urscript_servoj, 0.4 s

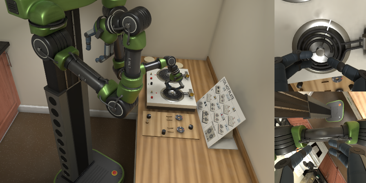R joints -1 61 119 -1 112 1, 303 -214 1598, -47 -1 -88, 88 0 -47, 40, tips 0 -29 145, 12 28 146, -12 28 146. L joints 55 2 96 27 -70 133, 370 557 973, -3 0 -100, 98 19 -3, 31, tips 0 24 129, 12 -24 130, -12 -24 130. Torso joints 825. Base. Camera 830 -824 2049, -38 69 -62, 85 52 6
servoj([-0.0210, 1.0706, 2.0698, -0.0136, 1.9598, 0.0105]) # right
rq_move(174) # right
set_thumb([0.000, -0.029, 0.145]) # right
set_index([0.012, 0.028, 0.146]) # right
set_middle([-0.012, 0.028, 0.146]) # right
servoj([0.9603, 0.0290, 1.6692, 0.4703, -1.2186, 2.3151]) # left
rq_move(193) # left
set_thumb([0.000, 0.024, 0.129]) # left
set_index([0.012, -0.024, 0.130]) # left
set_middle([-0.012, -0.024, 0.130]) # left
set_torso([0.825])
set_base([0.000, 0.000, 0.0000])

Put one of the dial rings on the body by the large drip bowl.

servoj([0.9644, 0.0318, 1.5945, 0.4916, -1.1607, 2.2782]) # left
rq_move(195) # left
set_thumb([0.000, 0.024, 0.130]) # left
set_index([0.012, -0.023, 0.130]) # left
set_middle([-0.012, -0.023, 0.130]) # left
set_base([0.000, 0.000, 0.0002])
